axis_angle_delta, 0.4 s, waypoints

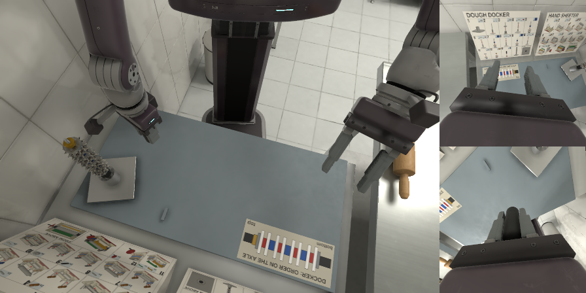R 414 -254 288, 1 1 -100, -59 -81 -1, 30. L 560 142 438, 63 -37 -68, -53 -85 -2, 53. Base. Camera 708 -70 849, -42 -1 -91, -3 100 1

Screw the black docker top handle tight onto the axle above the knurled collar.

right position: 2.4 -12.9 7.1; rotation: -0.04 0.02 -1.00 14.4; gripper: 2.4
left position: 0.0 0.0 0.0
base: 0.0 0.0 0.0
